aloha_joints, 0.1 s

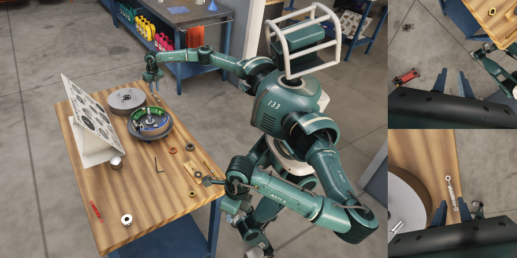R joints 86 62 -94 43 -86 84 -127, 488 -609 56, -1 0 -100, -95 -31 1, 26. L joints 106 75 -89 112 101 -104 -7, 384 359 206, -1 -1 -100, -71 -71 1, 26. Torso joints 385. Base. Camera 614 754 947, -20 -72 -67, -97 26 1
[1.853, 1.313, -1.549, 1.950, 1.762, -1.816, -0.121, 0.24, 1.501, 1.078, -1.646, 0.748, -1.493, 1.460, -2.221, 0.24, 0.385, 0.000, 0.000, 0.000]

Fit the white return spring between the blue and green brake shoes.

[1.854, 1.312, -1.549, 1.950, 1.762, -1.817, -0.121, 0.24, 1.488, 1.074, -1.645, 0.743, -1.490, 1.449, -2.222, 0.24, 0.385, 0.000, 0.000, 0.000]
